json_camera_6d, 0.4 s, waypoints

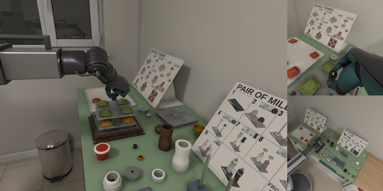R -123 -2 743, -32 66 68, 80 -19 56, 2, tips 16 30 122, 16 62 122, 7 33 70, -8 29 64, -17 31 57. Base. Camera 452, 4 -92 -40
{"arm": {"position": [-0.123, -0.002, 0.743], "rotation": [-0.504, -0.724, 0.471, 0.804, -0.194, 0.562], "gripper": 0.002, "thumb": [0.016, 0.030, 0.122], "index": [0.016, 0.062, 0.122], "middle": [0.007, 0.033, 0.070], "ring": [-0.008, 0.029, 0.064], "little": [-0.017, 0.031, 0.057]}, "base": [0.000, 0.000, 0.000]}

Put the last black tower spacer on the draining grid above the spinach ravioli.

{"arm": {"position": [-0.124, 0.021, 0.752], "rotation": [-0.504, -0.723, 0.472, 0.804, -0.194, 0.562], "gripper": 0.000, "thumb": [0.016, 0.039, 0.119], "index": [0.016, 0.055, 0.120], "middle": [0.007, 0.032, 0.071], "ring": [-0.008, 0.028, 0.063], "little": [-0.016, 0.031, 0.058]}, "base": [0.000, 0.000, 0.000]}
